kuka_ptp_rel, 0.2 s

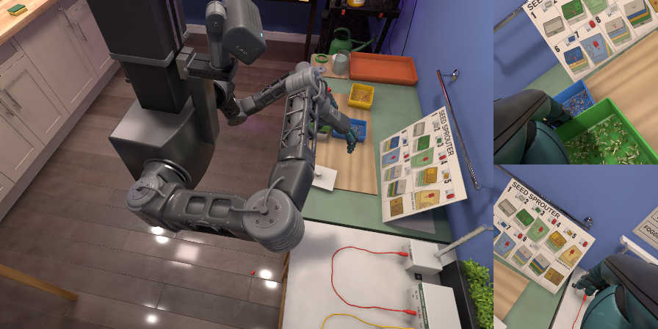R joints 110 12 -83 103 75 -97 89, 452 80 1143, 0 0 -100, 100 0 0, 96, tips 15 -12 123, 21 106 124, 4 106 125, -13 107 122. L joints -2 23 33 119 36 -90 -12, 440 482 875, 1 -1 -100, -100 -4 -1, 96, tips 16 17 120, 21 -107 124, 4 -103 126, -12 -103 122. Torso joints 460. Base. Camera 353 -506 1775, -16 56 -81, 97 24 -2

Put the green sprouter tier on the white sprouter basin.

L: PTP_REL {A1 -1.02, A2 -0.33, A3 0.86, A4 -0.10, A5 0.43, A6 0.69, A7 -0.87}
L: GRIP(92.2)
